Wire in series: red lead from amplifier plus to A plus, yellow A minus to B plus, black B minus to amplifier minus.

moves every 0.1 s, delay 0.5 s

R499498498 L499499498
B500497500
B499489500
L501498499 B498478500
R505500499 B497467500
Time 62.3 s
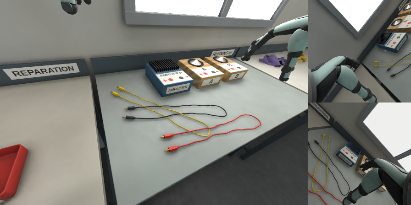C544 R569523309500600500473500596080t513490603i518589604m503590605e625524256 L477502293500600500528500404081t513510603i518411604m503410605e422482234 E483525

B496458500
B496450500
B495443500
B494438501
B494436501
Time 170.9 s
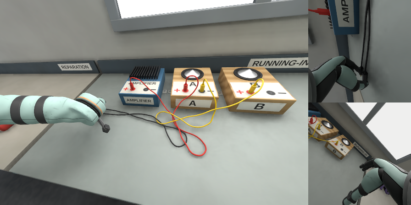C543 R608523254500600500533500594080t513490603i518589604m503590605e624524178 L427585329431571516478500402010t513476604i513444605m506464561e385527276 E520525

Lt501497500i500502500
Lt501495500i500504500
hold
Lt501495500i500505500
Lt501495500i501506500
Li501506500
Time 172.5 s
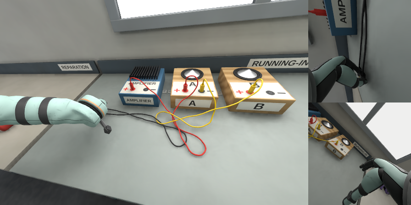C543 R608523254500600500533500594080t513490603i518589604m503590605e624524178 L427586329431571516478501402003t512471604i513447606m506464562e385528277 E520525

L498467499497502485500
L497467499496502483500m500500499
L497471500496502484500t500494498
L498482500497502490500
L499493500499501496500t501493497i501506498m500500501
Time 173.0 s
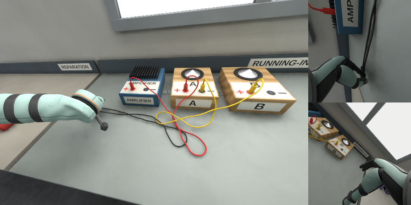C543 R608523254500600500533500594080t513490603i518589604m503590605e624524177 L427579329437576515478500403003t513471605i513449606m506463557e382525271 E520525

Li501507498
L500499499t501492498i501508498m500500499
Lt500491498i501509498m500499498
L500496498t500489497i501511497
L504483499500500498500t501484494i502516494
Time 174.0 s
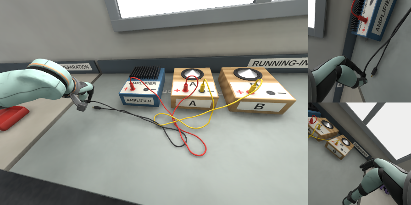C543 R608523254500600500533500594080t513490603i518589604m503590605e624524178 L428565329457590512475501403002t513471605i513449606m506462555e377524261 E520525

L544470498497502490500
L549479497497502490500e525486527
L551488497497501490500
L552493497498501489500
L553497497498501489500
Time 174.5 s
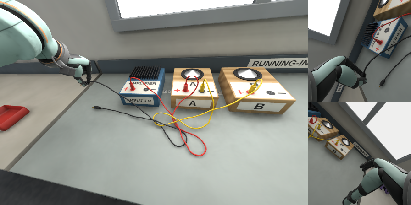C543 R608523254500600500533500594080t513490603i518589604m503590605e624524178 L442542328474596508473500404001t513470604i513450606m506463553e383520269 E520525

L553499497497502489500
L553499497497502489500
L552499497497501489500
L552500497497501489500
L552500497497502489500
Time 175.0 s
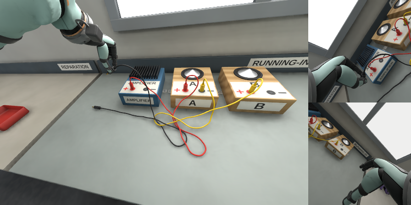C543 R608523254500600500533500594080t513490603i518589604m503590605e624524178 L471536327492600503470500405001t513470604i513450606m506463553e398513283 E520525

L553500498497502489500
L553500498497501489500
L552499498497501489500
L552499498497502489500
L552500498497502489500
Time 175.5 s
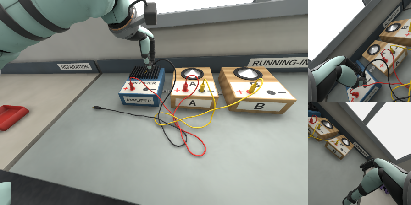C543 R608523254500600500533500594080t513490603i518589604m503590605e624524177 L501536325511599496467500405001t513470604i513450606m506463553e416511293 E520525

L552500498497501489500
L552500498497501489500
L552500498497501488500
L552500498497501488500
L552501499497501489500
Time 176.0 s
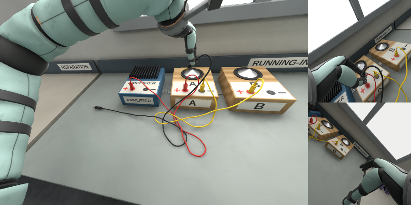C543 R608523254500600500533500594080t513490603i518589604m503590605e623524177 L531536324529595488465499406001t512470604i513450606m506463553e437512300 E520525

L552503499497501489500
L551507499497501489500e542517493
L548515499497501489500e539520492
L544523499497501489500e535525492
L534531500497501490500e525529495
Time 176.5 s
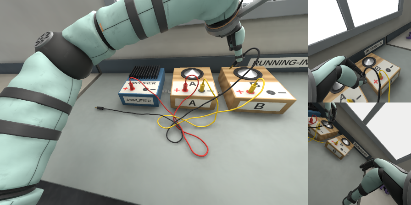C543 R608523253500600500533500594080t513490603i518589604m503590605e623524177 L561537322546587480463499407001t512470604i513450606m506463553e459518301 E520525

L523536501498501491500
L512532501499500494500
L505524500499500496500t502485495i502514495
L501513499t502490497i502510497m500499499
L499505499i501508498
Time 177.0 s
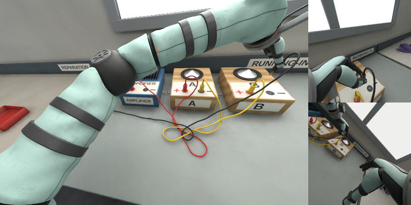C543 R608524254500600500533500594080t513490603i518589604m503590605e623524178 L587547321560575473460499408001t512470604i513450606m506463553e479529297 E520525

Lt501490497
Lm500500501
hold
hold
hold
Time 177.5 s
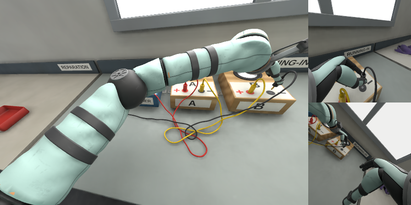C543 R608523254500600500533500594080t513490603i518589604m503590605e623524177 L591558321565571471460500409002t513471605i513449606m506462553e480537297 E520525

hold
L497498499
hold
L497498499
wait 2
L500500497
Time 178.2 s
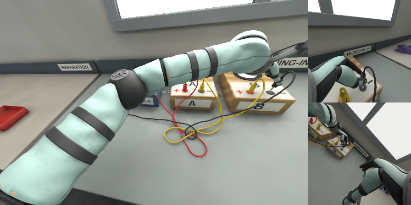C543 R608523254500600500533500594080t513490603i518589604m503590605e623524177 L591559321565571471460500409002t513470605i513449606m506462553e480537298 E520525

L502502496
L501503497
L500503499
L499503499
L498503499
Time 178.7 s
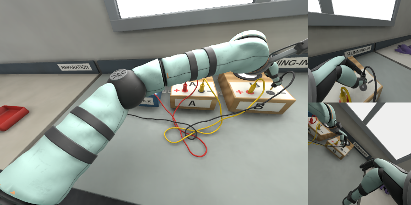C543 R608523254500600500533500594080t513490603i518589604m503590605e623524177 L591559321565571472460500409002t513470605i513449606m506462553e480537298 E520525

L497501499
L496500500
L496501500
L496501500
Li502511497
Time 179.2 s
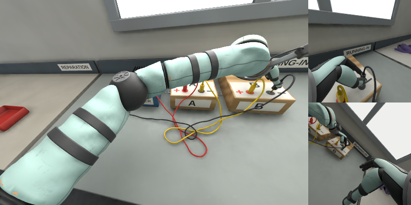C543 R608523254500600500533500594080t513490603i518589604m503590605e623524177 L592561321564571471460500409002t513470605i513449606m506462553e481538297 E520525

Lt501489496i502512496
Lt501487495i502514495m500500499
Lt501485495i502515495
Lt501483494i503516494
L499500498t502479491i504521491
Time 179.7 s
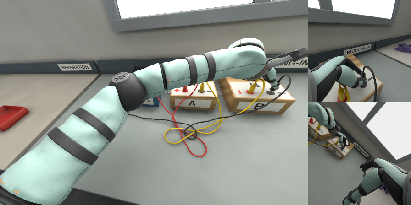C543 R608523254500600500533500594080t513490603i518589604m503590605e623524178 L591562321565571472460500408002t513470604i513449606m506462553e480539298 E520525

L499503498t503470484i506530484m500500501
L499505499t504468482i506532482
L499508499
L498508499
L498509499t503469483m500500499
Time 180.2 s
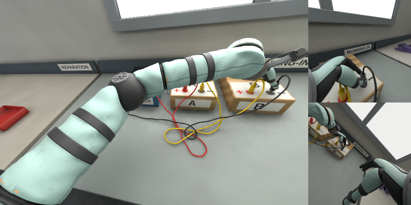C543 R608523254500600500533500594080t513490603i518589604m503590605e623524178 L591562321565571472460500408001t513470604i513449606m506462553e480539298 E520525

L499510499i507534480
L500510499
hold
hold
hold
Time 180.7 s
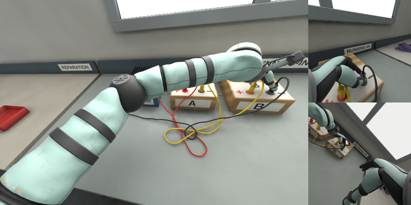C543 R608523254500600500533500594080t513490603i518589604m503590605e624524178 L591565322565571472460501408000t515468604i514449606m506462553e480541299 E520525

L499502499
L499498499
L499497499
L499496499i507533481
Lt502478490i505524488m499500502
Lt500498498i501505497m499501505
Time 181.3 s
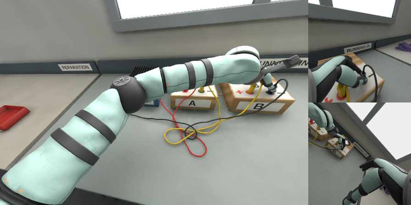C543 R608524254500600500533500594080t513490603i518589604m503590605e624524178 L591566322565570472460501408000t515468604i514450606m506462553e480541299 E520525

Lt500512500i500491499m500503507
Lt499513500i499488500m500501507
Lt499514500i499487500
Lt500507500i500493500m500499503
Lt500502500i500499500
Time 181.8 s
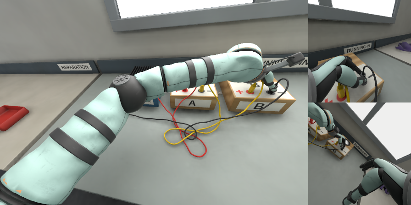C543 R608523254500600500533500594080t513490603i518589604m503590605e623524177 L591565321564571472460500408001t513469604i513450606m505462553e480540298 E520525

hold
hold
hold
L498499499
L497498500
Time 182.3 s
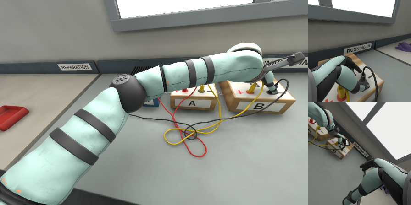C543 R608523254500600500533500594080t513490603i518589604m503590605e623524178 L591565321565571472460500409021t513484604i513438605m505463562e480540298 E520525

L491490502
L485480504500500501500
L478470507501499503500e486481504
L473462508502499505500e485474503
L472456506504500508500
L470455504505500511500
L463464502505499512500
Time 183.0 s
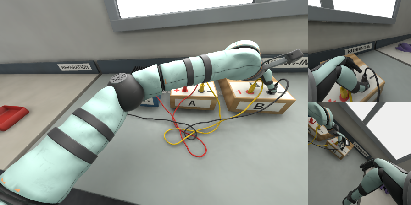C543 R608523254500600500533500594080t513490603i518589604m503590605e623524177 L588561322564571472460500408019t513483604i513439605m506463562e477538299 E520525

L455474501505499513500
L449484502505499513500
L448490502505499513500
L447494502505499513500
L447497502504499513500
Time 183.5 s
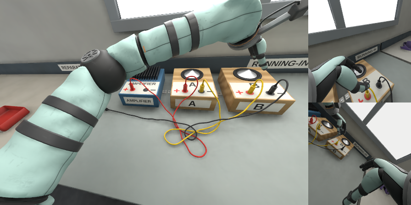C543 R608524254500600500533500594080t513490603i518589604m503590605e623524178 L572541326552582478461500408019t513483604i513439605m506463562e467523300 E520525

L447498502504499513500
L447499503505499513500e468488495
L447499503505499514500e468491494
L447499502504499514500e469495494
L447499502504499513500e471495493
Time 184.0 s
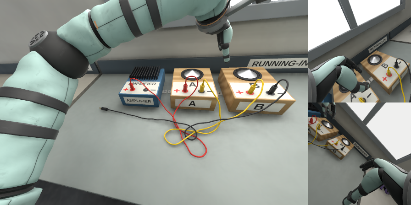C543 R608524254500600500533500594080t513490603i518589604m503590605e623524177 L543536328532594488463501407019t513483604i513439605m506463562e448515301 E520525

L447498503504499513500
L447499503504499514500
L447500502504499514500
L447499502505499514500
L448499503505499513500
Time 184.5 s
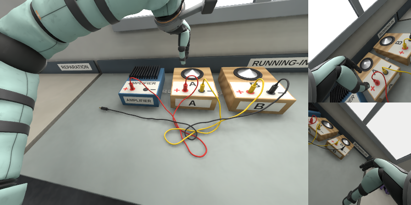C543 R608523254500600500533500595080t513490603i518589604m503590605e624524177 L514536330509600497465501406019t513483604i513439605m506463562e429510297 E520525

L448500503504499513500
L447500503504499513500
L447501503504498514500
L448503502504498514500
L449509502504499513500
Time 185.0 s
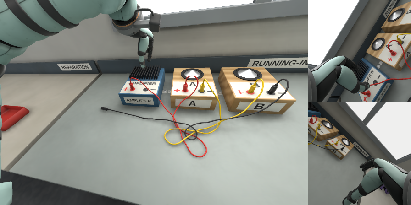C543 R608523254500600500533500594080t513490603i518589604m503590605e624524177 L485536332485599507466501406019t513483604i513439605m506463562e412509291 E520525

L450515503504499513500
L454523502504498514500
L459530502504498514500
L465537501504499513500
L471541501504499512500
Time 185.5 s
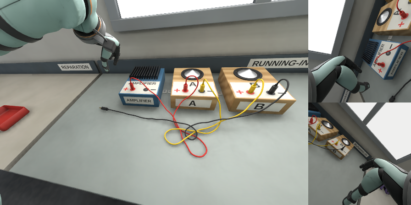C543 R608523254500600500533500594080t513490603i518589604m503590605e624524178 L456538334461591514467500405019t513483604i513439605m506463562e396514282 E520525

L477542500503499511500
L483541500503499509500
L488534500502500506500
L491525499
L495513499500500501500
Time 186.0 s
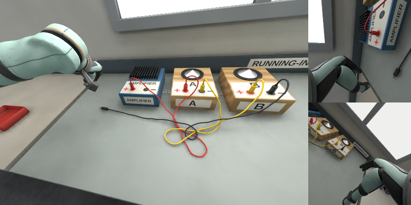C543 R608523254500600500533500594080t513490603i518589604m503590605e624524178 L435556335440578519470500405019t513483604i513439605m506463562e386521274 E520525

L498504499
hold
hold
hold
hold
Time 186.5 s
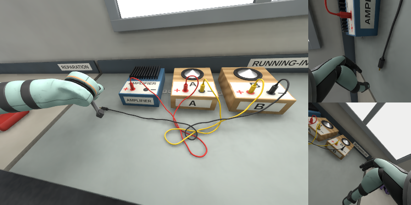C543 R608523254500600500533500594080t513490603i518589604m503590605e624524178 L428572336432571521470500405019t513483604i513439605m506463562e384525274 E520525

hold
L501499499
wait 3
L511503497500501500500t500498500i500502500
L520509495501503500500t501494499i501506499m500500499
L520516496501503500500t500499500i500501500m500500501e512501517
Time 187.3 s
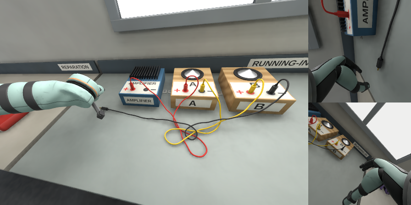C543 R608523254500600500533500594080t513490603i518589604m503590605e624524178 L428573336432571521470500405019t513483604i513439605m506463562e384525274 E520525

L514520497500503499500t500495499i500504499m500500499
L507518497t500501501i500499501m500500501
L502514498500502500500t500498500i500503500
L500510499t500502501i500498501
L500506499i500499500
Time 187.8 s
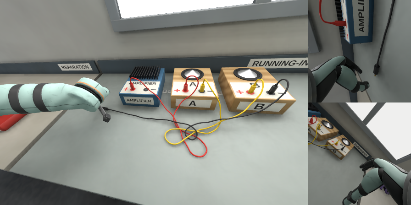C543 R608523254500600500533500594080t513490603i518589604m503590605e624524178 L435577335433570523467500406014t513480604i513442605m506463561e388526279 E520525

L499504499
L499503499
hold
hold
Lt501497500i500503500
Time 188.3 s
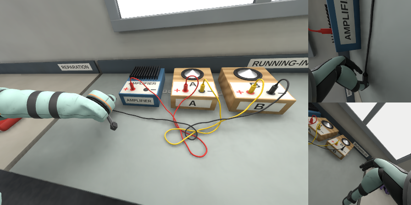C543 R608523254500600500533500594080t513490603i518589604m503590605e624524178 L437585334434571525465500406015t513480604i513442606m506463562e390528282 E520525

Lt501494500i500505500
hold
Lt501494500i501506500
Lt501495500i501507500
L499501499t501495500i501507500
Lt501495500i501508500
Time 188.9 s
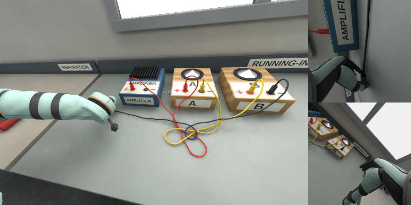C543 R608524254500600500533500594080t513490603i518589604m503590605e624524178 L437586334434570526465501406014t512479605i512442606m506463562e390528283 E520525

Lt501495500i501510499
Lt501494500i502511499
Lt501496498i502510497
L498501499t501492497i502513496m500500498
Li502513495m500500497
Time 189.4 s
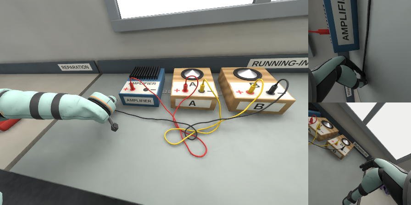C543 R608524254500600500533500594080t513490603i518589604m503590605e624524178 L437586335434570526464501407005t512472605i512446607m506463562e390528283 E520525

Lt501490497i502514496
L498499498m500500497
L498496498m500500497
L498490499499500498500
L499482500498500495500t500492498i501509497m500500497
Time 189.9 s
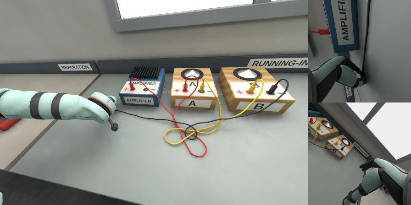C543 R608524254500600500533500594080t513490603i518589604m503590605e624524178 L437586335434570526464501407002t512471605i513448607m506463561e390528283 E520525

L499474499496500490500t500493499i501508498
L498468499494501486500t500493498m500500499
L497467500494502484500
L497471500494501484500t500492498m500500501
L498482500496501489500t500491498
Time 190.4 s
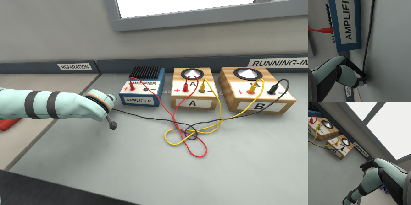C543 R608523254500600500533500594080t513490603i518589604m503590605e624524177 L437582334436573524465500406002t513471605i513450607m506463557e388527280 E520525

Lt501490497i502509497
Lt501489497
L500498499i502510497m500500499
Li501511497m500500498
hold
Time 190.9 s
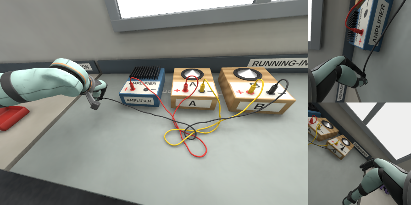C543 R608523254500600500533500594080t513490603i518589604m503590605e624524178 L437568334458589517463500407003t512472605i513450607m506463556e381523269 E520525

Lm500500498
hold
hold
L499486499498500495500t501486496i502513496
L499471500496501489500t501481493i503518493
